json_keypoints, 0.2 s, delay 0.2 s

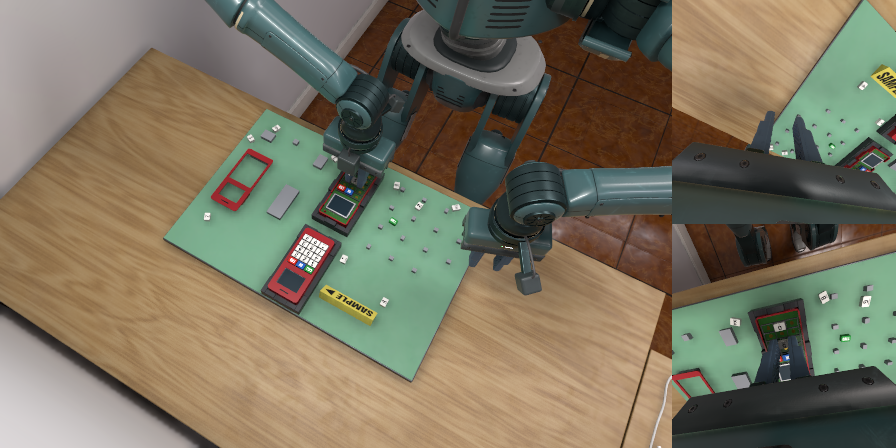R 356 -58 56, 0 0 -100, 0 100 0, 14. L 419 204 114, 0 0 -100, 34 -94 0, 27. Base. Camera 791 139 838, -39 -21 -90, -49 87 1
{"right": {"points": [355.8, -57.9, 175.8, 355.6, -74.9, 55.8, 355.6, -41.2, 55.8]}, "left": {"points": [418.5, 203.3, 233.9, 426.6, 181.7, 113.8, 410.8, 225.6, 113.9]}, "base": [0.0, 0.0, 0.000]}

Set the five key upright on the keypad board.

{"right": {"points": [355.9, -57.9, 174.0, 355.7, -82.3, 54.1, 355.8, -33.7, 54.0]}, "left": {"points": [418.3, 203.4, 233.8, 426.4, 181.7, 113.8, 410.5, 225.6, 113.9]}, "base": [-0.2, 0.0, 0.000]}
